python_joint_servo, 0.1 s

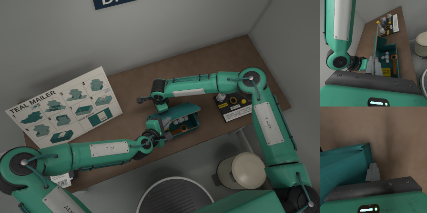R joints 90 14 -120 79 103 -64 -31, 599 -48 61, -14 0 -99, 99 2 -14, 0. L joints 106 28 -129 128 -2 -30 58, 492 -39 235, 41 -75 -51, -79 -2 -61, 2. Torso joints 700. Base. Camera 270 161 1163, 30 -19 -94, -36 -93 8
right.servo_j([1.564, 0.245, -2.087, 1.380, 1.806, -1.121, -0.546])
right.gripper.move(0.000)
left.servo_j([1.847, 0.497, -2.246, 2.228, -0.039, -0.528, 1.008])
left.gripper.move(0.002)
torso.move(0.700)
base.move(0.000, 0.000, 0.000)

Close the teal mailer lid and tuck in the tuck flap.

right.servo_j([1.561, 0.244, -2.086, 1.377, 1.809, -1.122, -0.548])
left.servo_j([1.762, 0.493, -2.251, 2.251, -0.217, -0.692, 0.946])
left.gripper.move(0.001)
